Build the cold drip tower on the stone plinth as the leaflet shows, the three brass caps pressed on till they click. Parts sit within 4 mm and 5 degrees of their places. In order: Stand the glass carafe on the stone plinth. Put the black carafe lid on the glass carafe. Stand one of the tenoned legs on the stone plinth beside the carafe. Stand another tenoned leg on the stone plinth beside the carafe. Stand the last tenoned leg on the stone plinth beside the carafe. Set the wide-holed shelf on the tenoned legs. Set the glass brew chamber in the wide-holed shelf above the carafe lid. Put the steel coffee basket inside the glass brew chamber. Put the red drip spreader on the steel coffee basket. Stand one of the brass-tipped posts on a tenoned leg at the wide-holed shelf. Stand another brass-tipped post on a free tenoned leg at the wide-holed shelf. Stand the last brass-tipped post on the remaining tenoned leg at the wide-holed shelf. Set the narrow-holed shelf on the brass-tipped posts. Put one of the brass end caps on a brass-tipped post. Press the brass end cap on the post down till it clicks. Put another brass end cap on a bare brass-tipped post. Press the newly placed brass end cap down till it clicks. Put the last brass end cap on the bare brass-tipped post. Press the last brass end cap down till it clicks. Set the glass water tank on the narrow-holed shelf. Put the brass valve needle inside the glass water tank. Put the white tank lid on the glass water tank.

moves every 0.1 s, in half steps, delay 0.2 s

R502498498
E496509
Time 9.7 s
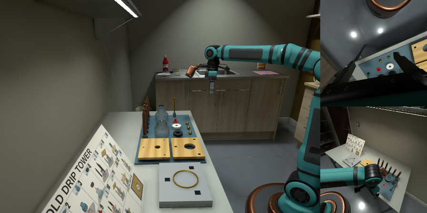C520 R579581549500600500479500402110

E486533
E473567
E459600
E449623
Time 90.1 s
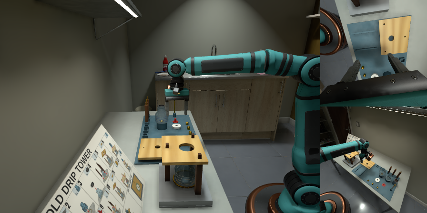C520 R518592483500600499401500488080

R471512639502492500500
R472512639502492500500
R472512639502492500500
R472512639502492500500
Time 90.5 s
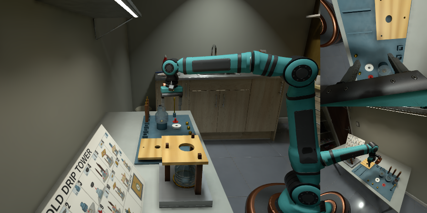C520 R513594506500600499401500484080

R473510639502492500500
R471510639502492500500
R471510639
R472514637500494500500
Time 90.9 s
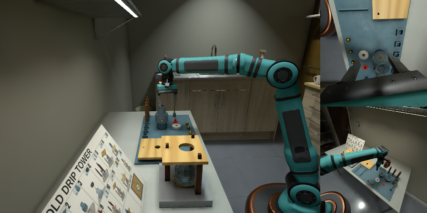C520 R508597530500600499402500479080

R473516635500494500500
R475526624
R478538606502496500500
R484546579
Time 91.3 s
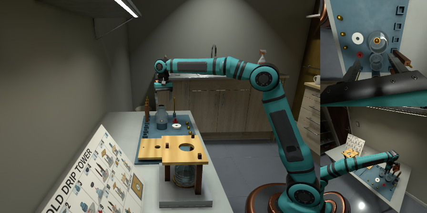C520 R503599553500600499403500476080

R490546545
R498534522
R500520506
hold
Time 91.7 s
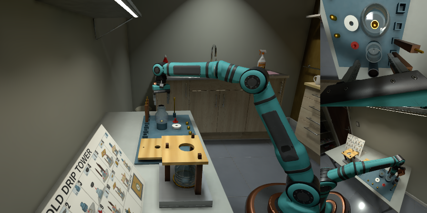C520 R501607566500600499403500474080

hold
hold
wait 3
R502496494
hold
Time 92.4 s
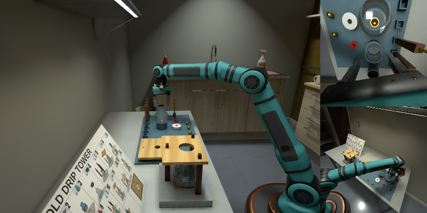C520 R501609566500600499403500474080

hold
hold
hold
R501510498
R501526498
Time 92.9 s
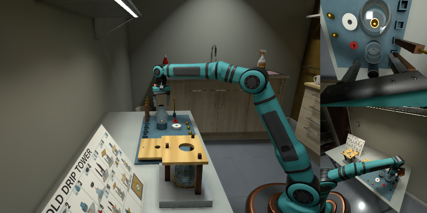C520 R501609566500600499403500474080

R501542496
R501548496
R503544497
R501532498
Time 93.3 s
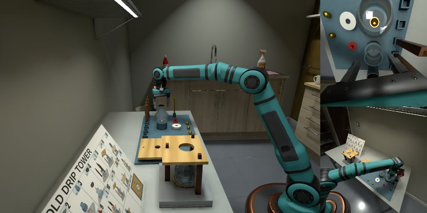C520 R500614566500600499403500474080

R502518499
hold
hold
hold
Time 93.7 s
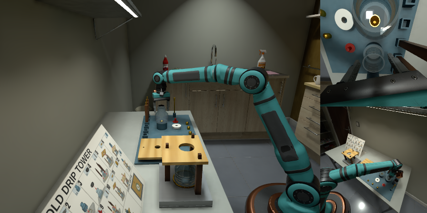C520 R500620566500600499403500474080

R501498498500500500470
hold
hold
hold
hold
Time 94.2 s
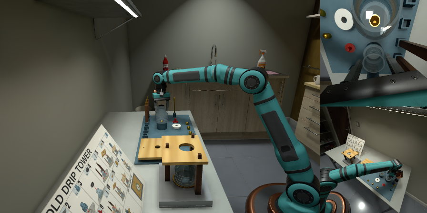C520 R500620566500600499403500474057

hold
R501484498500500500494
R501464498
R502442499
R503424497
